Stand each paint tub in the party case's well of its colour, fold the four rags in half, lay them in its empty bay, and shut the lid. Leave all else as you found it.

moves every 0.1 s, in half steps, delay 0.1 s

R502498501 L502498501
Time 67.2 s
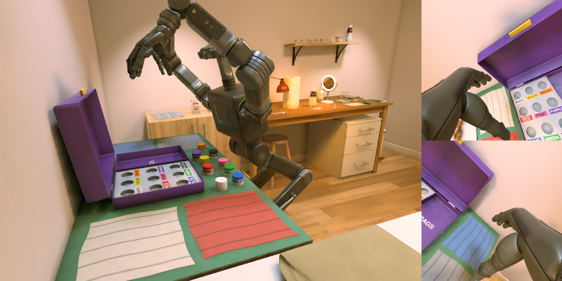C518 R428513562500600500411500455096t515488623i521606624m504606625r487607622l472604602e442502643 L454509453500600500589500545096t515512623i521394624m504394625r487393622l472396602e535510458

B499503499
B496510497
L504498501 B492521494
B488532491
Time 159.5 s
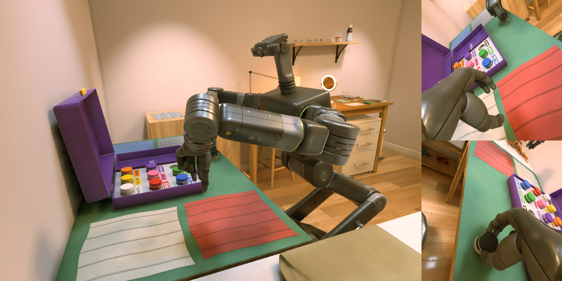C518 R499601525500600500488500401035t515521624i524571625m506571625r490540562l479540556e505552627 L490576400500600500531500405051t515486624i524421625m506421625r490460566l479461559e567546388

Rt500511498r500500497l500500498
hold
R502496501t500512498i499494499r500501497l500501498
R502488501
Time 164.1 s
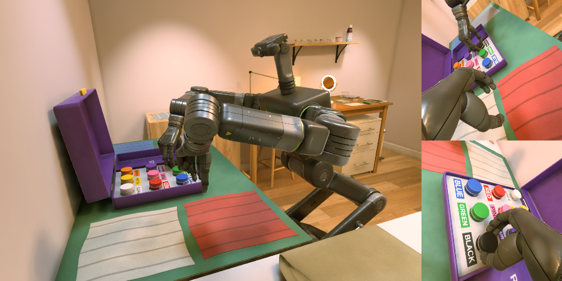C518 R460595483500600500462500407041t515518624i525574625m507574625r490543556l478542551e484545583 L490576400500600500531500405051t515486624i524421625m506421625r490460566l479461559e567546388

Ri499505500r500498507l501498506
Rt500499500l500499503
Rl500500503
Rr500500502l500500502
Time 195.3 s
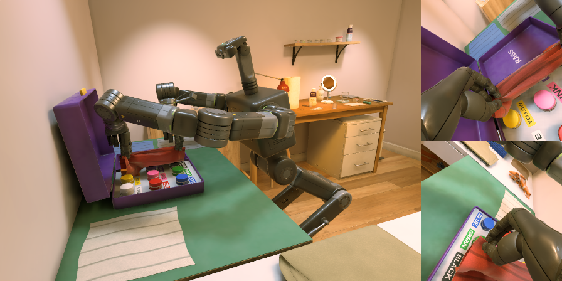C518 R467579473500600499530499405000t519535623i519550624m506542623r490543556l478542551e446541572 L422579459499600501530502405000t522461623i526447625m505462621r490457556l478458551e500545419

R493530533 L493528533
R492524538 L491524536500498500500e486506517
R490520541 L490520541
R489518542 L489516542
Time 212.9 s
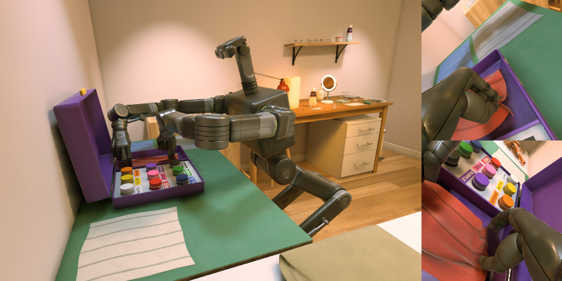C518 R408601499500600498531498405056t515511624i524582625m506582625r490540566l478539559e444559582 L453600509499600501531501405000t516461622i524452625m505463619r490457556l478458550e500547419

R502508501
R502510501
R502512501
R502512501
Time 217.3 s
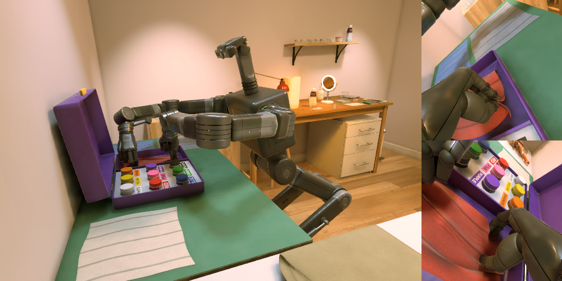C518 R413605501500600499531499405045t515515624i524574625m506575626r490540566l478539559e445561588 L455601509499600501531501405000t516461622i524452625m505463619r490457556l478458550e501546418

R501508506t500505500i500496500m500495500
R501508506i500496500m500496500
R501508506t500504500i500496500m500496500
R501508506t500504500i500496500m500495500
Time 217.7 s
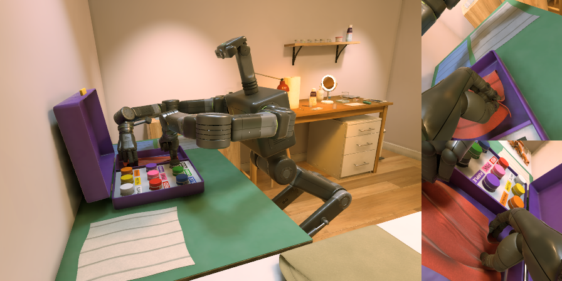C518 R413605502500600499531499405036t515518624i524570625m506569625r490540566l478539559e445561588 L455601509499600501531501405000t516461622i524452625m505463619r490457556l478458550e501546418

Ri500496500
R502508504t500504500i500496500m500496500
R501508506t500504501i500496500m500495500
R501508506i500495500
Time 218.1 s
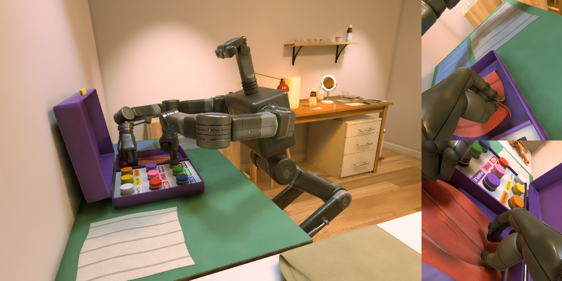C518 R412605502500600499531499405028t515521624i524565625m506564625r490540566l478539559e445561589 L455601509499600501531501405000t516461622i524452625m505463619r490457556l478458550e501546418

R501508506t500504500i500495500m500495500
Rt500505500i500495500m500495500
R501508506t500505500i500495500m500495500
Ri500495500m500495500
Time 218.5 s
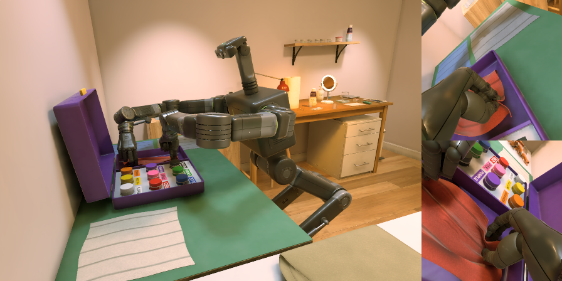C518 R412605503500600499531499405018t515525624i524560625m506558625r490540566l478539559e445561589 L455601509499600501531501405000t516461622i524452625m505463619r490457556l478458550e501546418

Rt500505500i500495500m500495500
Rt500506500i500494500m500495500
Ri500494500m500495500
Rt500502500i500494499m500495500
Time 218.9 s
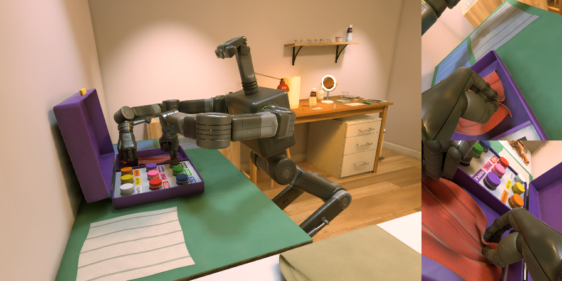C518 R412605504500600499531499405010t515528625i524554626m506552625r490540566l478539559e445561590 L455601509499600501531501405000t516461622i524452625m505463619r490457556l478458550e501546418

Ri500493498m500495500
Rt501518496i498492497m500494497r500500499
Rt503531489i496488495m499490493r500500497l501500498
Rt504541481i494485492m498486489
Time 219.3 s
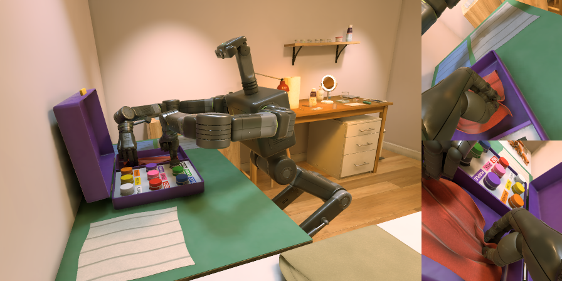C518 R412605504500600499531499405000t515531625i524547624m506546624r490540566l478539559e445561590 L455601509499600501531501405000t516461622i524452625m505463619r490457556l478458550e501546418

Rt504537482i495485492r500500497l501501497
Rm498486491r500500497
Rl501500498
Ri495484492m498485491r500500497l500500498
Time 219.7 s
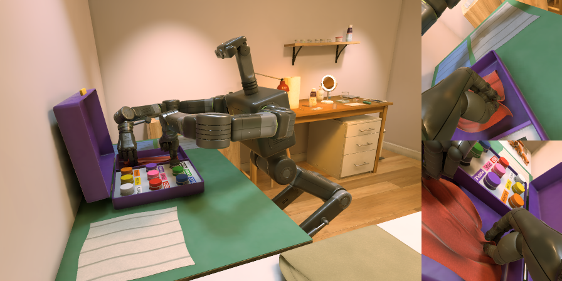C518 R412605504500600498531499405000t515535624i523547624m506546624r490540561l479540555e445561590 L455601509499600501531501405000t516461622i524452625m505463619r490457556l478458550e501546418

Rt505536483l500500498
R503498497i495483492r500501497l500500498 L502492501
R504488495r500501497l500501498 L502486504
R504478493t505537482m498484490l500501498 L501480506
R505466494i494483491r500501498l500501498 L502476507
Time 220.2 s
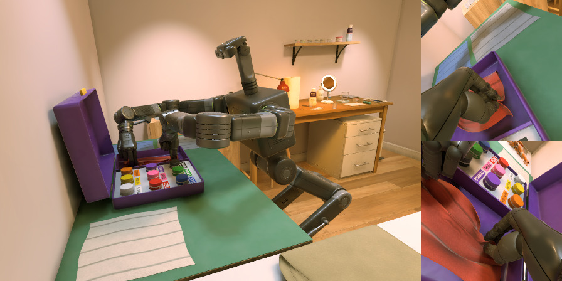C518 R412604503500600499531499405000t515535624i523546624m506546624r490541558l479541553e445560589 L455600509500600501531501405000t516461622i524452625m505463619r490457556l478458550e500545418

R505458494 L502468507
R505452491r499501499l500501499e497472487 L502462507
R503446490t505537482r499501499 L499452507
R503440490r499502499 L501446508e498472512
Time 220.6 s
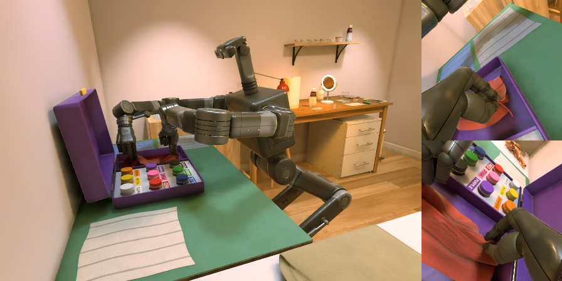C518 R413595502500600498531498405000t515535624i524546624m506546624r490542556l478542551e445555587 L455593511499600501531501405000t516461622i524452625m505463619r490457556l478458550e500542420

R506438489 L501442508
R506444489r500501500 L502446507
R504456493 L501460506
R502470494 L502472504
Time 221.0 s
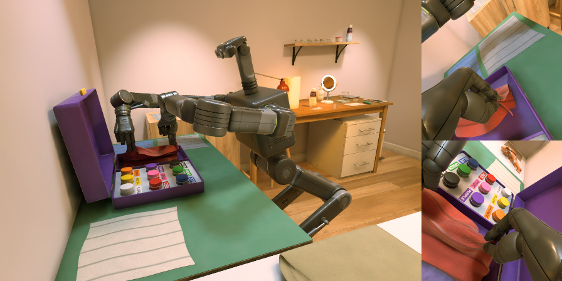C518 R413583500500600498531498405000t515535624i524546624m506546624r490543556l478542551e445550585 L455582512499600501531501405000t516461622i524452625m505463619r490457556l478458550e500537421

R503484497
L502492501
hold
R502498501
